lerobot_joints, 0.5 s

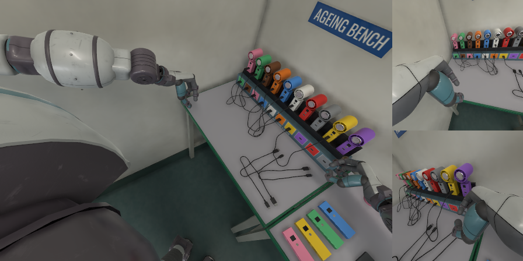R joints 26 66 -45 113 34 -22 86, 597 -254 115, 17 69 -71, 97 -23 0, 6, tips 24 39 133, 27 77 135, 9 54 93. L joints 55 87 -67 128 50 -36 66, 524 331 225, 3 -35 -94, -100 -3 -2, 12, tips 21 -35 153, 23 -81 155, 9 -54 92. Torso joints 555. Base. Camera 107 39 744, 48 31 -82, 54 -84 0
{"right_j1.pos": 26.1, "right_j2.pos": 66.3, "right_j3.pos": -45.5, "right_j4.pos": 112.6, "right_j5.pos": 34.5, "right_j6.pos": -21.8, "right_j7.pos": 85.7, "right_grip.pos": 5, "right_thumb_x.pos": 24.2, "right_thumb_y.pos": 39.5, "right_thumb_z.pos": 132.9, "right_index_x.pos": 26.8, "right_index_y.pos": 76.7, "right_index_z.pos": 135.0, "right_middle_x.pos": 8.6, "right_middle_y.pos": 54.3, "right_middle_z.pos": 92.8, "left_j1.pos": 54.9, "left_j2.pos": 86.5, "left_j3.pos": -67.1, "left_j4.pos": 127.8, "left_j5.pos": 50.4, "left_j6.pos": -36.0, "left_j7.pos": 65.7, "left_grip.pos": 10, "left_thumb_x.pos": 21.3, "left_thumb_y.pos": -35.2, "left_thumb_z.pos": 152.9, "left_index_x.pos": 23.0, "left_index_y.pos": -80.8, "left_index_z.pos": 155.2, "left_middle_x.pos": 9.0, "left_middle_y.pos": -54.0, "left_middle_z.pos": 92.5, "t1.pos": 554.9, "forward.pos": 0.0, "left.pos": 0.0, "turn_left.pos": 0.0}

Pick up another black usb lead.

{"right_j1.pos": 33.6, "right_j2.pos": 61.6, "right_j3.pos": -50.9, "right_j4.pos": 110.1, "right_j5.pos": 39.8, "right_j6.pos": -23.9, "right_j7.pos": 78.9, "right_grip.pos": 5, "right_thumb_x.pos": 24.3, "right_thumb_y.pos": 39.2, "right_thumb_z.pos": 133.0, "right_index_x.pos": 26.4, "right_index_y.pos": 76.7, "right_index_z.pos": 134.9, "right_middle_x.pos": 7.9, "right_middle_y.pos": 54.3, "right_middle_z.pos": 92.3, "left_j1.pos": 54.8, "left_j2.pos": 86.5, "left_j3.pos": -67.1, "left_j4.pos": 127.8, "left_j5.pos": 50.3, "left_j6.pos": -36.0, "left_j7.pos": 65.8, "left_grip.pos": 10, "left_thumb_x.pos": 21.5, "left_thumb_y.pos": -35.3, "left_thumb_z.pos": 152.9, "left_index_x.pos": 22.7, "left_index_y.pos": -80.6, "left_index_z.pos": 155.1, "left_middle_x.pos": 8.9, "left_middle_y.pos": -54.0, "left_middle_z.pos": 92.6, "t1.pos": 555.0, "forward.pos": -8.5, "left.pos": -5.7, "turn_left.pos": -3.1}
